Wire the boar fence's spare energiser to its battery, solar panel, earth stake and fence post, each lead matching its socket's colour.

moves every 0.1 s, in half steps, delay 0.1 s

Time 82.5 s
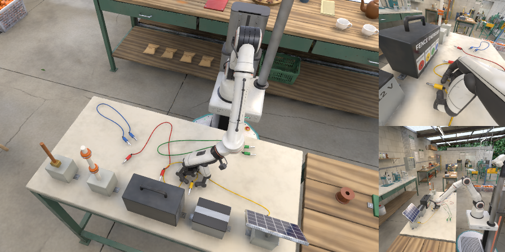C552 R505786386487591460405500530015t525539655i526589657m509563596r486559583l468559576e558663485

Rt500503500m500499507r500499507l500500504
Rt500502500m500500503r500499506l501500502
Rm500500502l501500502
Rt499501500
Rt499502500i500498500l501499502
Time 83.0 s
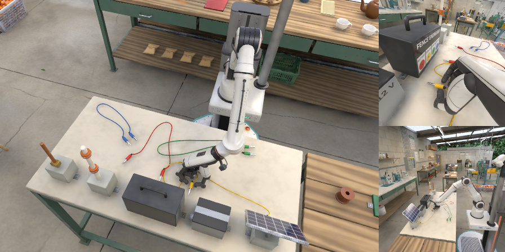C552 R505787386487591460405500530011t525543654i525590656m509562605r486557594l469557583e558664485

R500502500t499504500i500495500
R498502499
Rt500503500i500495500
Rt500502500i501495500
Rt500502500
Rt500503500i501495500
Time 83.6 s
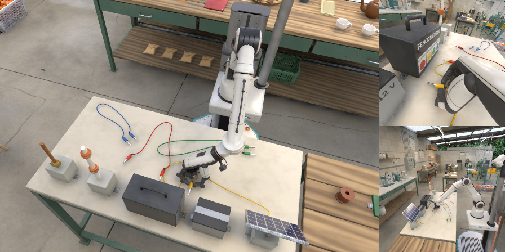C552 R505787386487591460405500530004t525548654i526583656m509562605r486557594l470555584e558664484

Rt500499500i500499500
Rt500503499i500497498m500500498r500501497l500500498
Rt501506497i501494496m500499495r500500496l501500496
Rt500508497i501493496r500500496l501501496
Rt500507498i501494498m500500495r500500496l501501496
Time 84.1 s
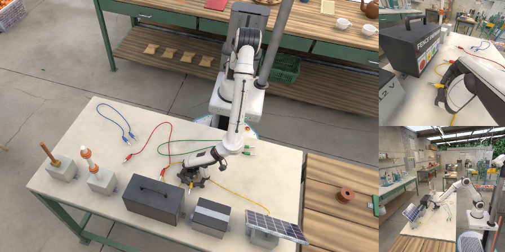C552 R505787386487591460405500530001t525549654i526580656m509562603r486557591l470556582e558664484

Rt500504499i501497499m500500495r500500496l501501496
Rt500505499i501496499r500501496
R499496502t500507498i501493497m500500496r500501496l500501497
R499482502t501511496i502489495m500500496r500501496l500501497
R496462505496502498500m500500496r500501496l500501497
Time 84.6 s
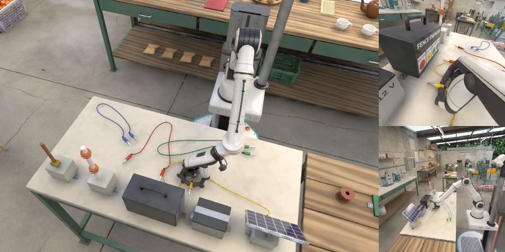C552 R505787386487591460405500530000t525550654i526580656m509562596r486558585l470557577e558664484

R484442513486502498500t501506498i501494497m500501496r500501497l500501497
R467432521477502499500t501505498i500495497r499502497
R451436529471504496500m500502498l500501499
R440452533472506494500r499502499
R432484532485504494500t501506497i501494497r500502499
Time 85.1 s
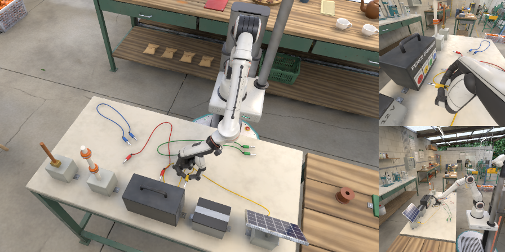C552 R499772389488584447405506532001t525550654i526580656m509563590r486560580l469559573e557657497

R435512524500502496500
R452524505t501508497i501492496
R474520489502502501500t501509496i502491495
R491512490502502501500t501511496i502490495
Rt501509496i502491495m500500499
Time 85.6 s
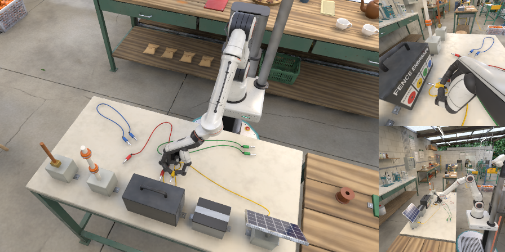C552 R485774392490581443406512533001t525550654i526580656m509564589r486561579l469559572e553657498

Rt501505498i501495498l500500499
hold
R500498500502502501500
R498502490512506503500l501500500
R495506481522510505500
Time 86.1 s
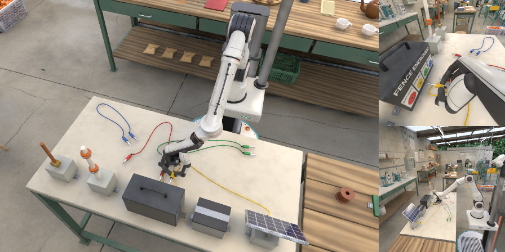C552 R485774391489582444407511534001t525550654i526580657m509564588r486561579l468559572e553658497

R496508474526514505500t501506498i501494497
R498508475527514503500
R497506481516508503500t501508497i501492496
R496502485506502502500t501509496i501491495
R496498489t501511495i501490494
